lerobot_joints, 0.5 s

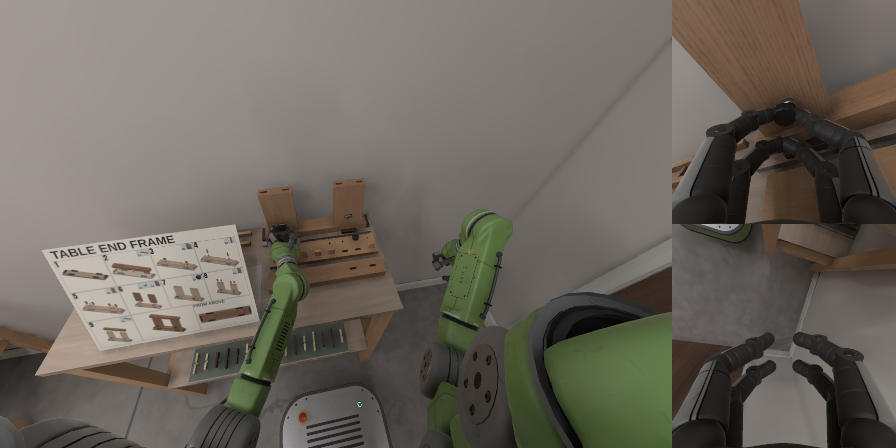R joints 35 -30 76 73 126 140 77, 401 -420 914, 14 -10 -99, 96 25 11, 20, tips 19 -18 147, 18 18 146, -18 18 147, -18 -18 147. L joints -24 -25 49 70 109 42 -68, 633 90 926, 96 13 -23, 0 -88 -48, 18, tips 20 17 145, 18 -17 146, -18 -5 145, -18 4 145. Torso joints 699. Base. Camera 109 -14 1543, 65 -11 -75, -17 -98 0
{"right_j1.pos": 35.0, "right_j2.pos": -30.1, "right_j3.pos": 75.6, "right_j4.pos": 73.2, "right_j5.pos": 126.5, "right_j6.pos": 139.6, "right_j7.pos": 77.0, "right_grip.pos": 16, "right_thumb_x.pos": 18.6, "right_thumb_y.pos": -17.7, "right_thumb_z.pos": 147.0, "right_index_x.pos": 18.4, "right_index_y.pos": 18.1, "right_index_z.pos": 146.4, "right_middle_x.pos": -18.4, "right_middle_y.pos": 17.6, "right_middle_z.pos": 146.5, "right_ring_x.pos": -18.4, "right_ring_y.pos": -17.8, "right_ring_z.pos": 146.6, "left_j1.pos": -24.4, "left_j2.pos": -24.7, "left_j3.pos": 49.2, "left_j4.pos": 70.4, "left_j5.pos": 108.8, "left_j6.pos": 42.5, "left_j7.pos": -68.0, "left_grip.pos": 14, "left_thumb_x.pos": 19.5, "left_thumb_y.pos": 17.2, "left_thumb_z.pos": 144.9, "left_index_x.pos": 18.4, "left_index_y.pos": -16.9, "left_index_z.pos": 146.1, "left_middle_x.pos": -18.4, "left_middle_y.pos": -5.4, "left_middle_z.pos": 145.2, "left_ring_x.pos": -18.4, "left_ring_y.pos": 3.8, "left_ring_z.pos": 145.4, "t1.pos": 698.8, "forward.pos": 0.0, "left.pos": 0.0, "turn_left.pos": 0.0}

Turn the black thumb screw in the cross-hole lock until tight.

{"right_j1.pos": 35.0, "right_j2.pos": -30.0, "right_j3.pos": 75.5, "right_j4.pos": 73.2, "right_j5.pos": 126.5, "right_j6.pos": 139.6, "right_j7.pos": 77.0, "right_grip.pos": 16, "right_thumb_x.pos": 18.6, "right_thumb_y.pos": -17.7, "right_thumb_z.pos": 147.0, "right_index_x.pos": 18.4, "right_index_y.pos": 18.4, "right_index_z.pos": 146.5, "right_middle_x.pos": -18.4, "right_middle_y.pos": 18.1, "right_middle_z.pos": 146.5, "right_ring_x.pos": -18.4, "right_ring_y.pos": -18.2, "right_ring_z.pos": 146.7, "left_j1.pos": -26.9, "left_j2.pos": -23.0, "left_j3.pos": 49.2, "left_j4.pos": 66.0, "left_j5.pos": 93.8, "left_j6.pos": 47.5, "left_j7.pos": -81.1, "left_grip.pos": 3, "left_thumb_x.pos": 18.9, "left_thumb_y.pos": -8.4, "left_thumb_z.pos": 131.3, "left_index_x.pos": 18.4, "left_index_y.pos": 23.2, "left_index_z.pos": 121.2, "left_middle_x.pos": -18.4, "left_middle_y.pos": 30.5, "left_middle_z.pos": 118.4, "left_ring_x.pos": -18.4, "left_ring_y.pos": -32.1, "left_ring_z.pos": 117.5, "t1.pos": 698.9, "forward.pos": 0.0, "left.pos": 0.0, "turn_left.pos": 0.0}
